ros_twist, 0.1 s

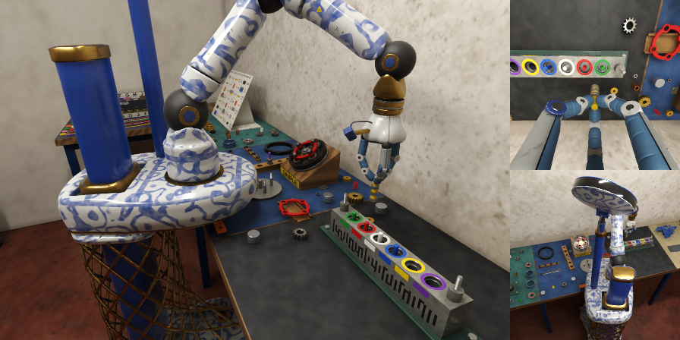R 504 -129 199, -1 1 -100, 18 98 0, 5, tips 0 -11 146, 8 5 146, -9 5 146. Base. Camera 219 -753 509, 1 91 -41, 100 -2 -4

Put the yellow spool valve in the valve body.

twist: {linear: {x: 0.053, y: -0.302, z: -0.022}, angular: {x: 0.00, y: 0.00, z: 0.00}}
gripper: {position: 0.000}
thumb: {thumb_x: 0.000, thumb_y: 0.000, thumb_z: 0.000}
index: {index_x: 0.000, index_y: 0.000, index_z: 0.000}
middle: {middle_x: 0.000, middle_y: 0.000, middle_z: 0.000}
cmd_vel: {linear: {x: 0.000, y: 0.000}, angular: {z: 0.00}}
